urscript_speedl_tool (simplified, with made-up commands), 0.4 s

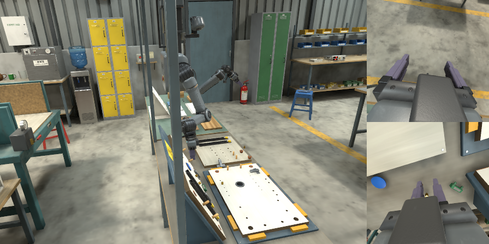R 28 769 1326, 6 100 -4, 11 -4 -99, 27. L 506 533 2239, 67 72 18, 18 7 -98, 94. Base. Camera 821, -1 37 93, 100 4 0

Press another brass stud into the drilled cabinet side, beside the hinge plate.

right: speedl(in_tool([-0.039, -0.055, 0.009, 0.11, -0.11, -0.23]), a=5)
right: rq_move(181)
left: speedl(in_tool([0.000, 0.000, 0.000, 0.00, 0.00, 0.00]), a=5)
left: rq_move(0)
set_base([0.000, 0.000, 0.000])
